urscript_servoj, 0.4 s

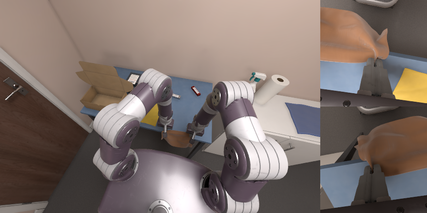R joints -15 25 46 103 -3 3 18, 352 -110 869, 5 1 -100, 0 100 1, 4. L joints -23 25 47 99 2 5 20, 356 64 868, 6 -3 -100, 1 100 -3, 2. Torso joints 772. Base. Camera 12 17 1637, 55 14 -82, 24 -97 0
servoj([-0.2663, 0.4321, 0.8058, 1.8019, -0.0524, 0.0488, 0.3188]) # right
rq_move(245) # right
servoj([-0.3973, 0.4437, 0.8154, 1.7340, 0.0358, 0.0793, 0.3560]) # left
rq_move(249) # left
set_torso([0.772])
set_base([0.000, 0.000, 0.0000])

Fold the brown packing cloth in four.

servoj([-0.2355, 0.6203, 0.7401, 1.6132, -0.0023, 0.1403, 0.2373]) # right
rq_move(242) # right
servoj([-0.3518, 0.6298, 0.7538, 1.5393, 0.0334, 0.1812, 0.3131]) # left
rq_move(246) # left
